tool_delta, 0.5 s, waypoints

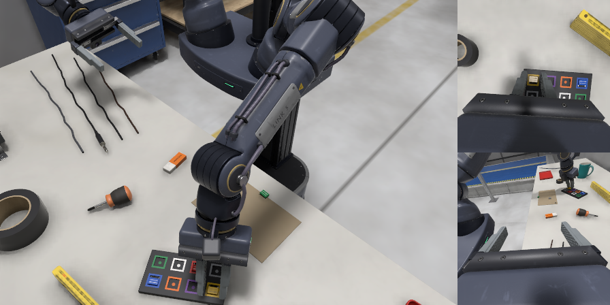R -266 450 761, 75 36 -55, -61 6 -79, 110. L -30 600 252, -7 90 -42, -99 0 17, 27. Camera 1486, 0 72 69, 100 0 0

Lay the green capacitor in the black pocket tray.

R500500500500500500500 L455480440490500522500
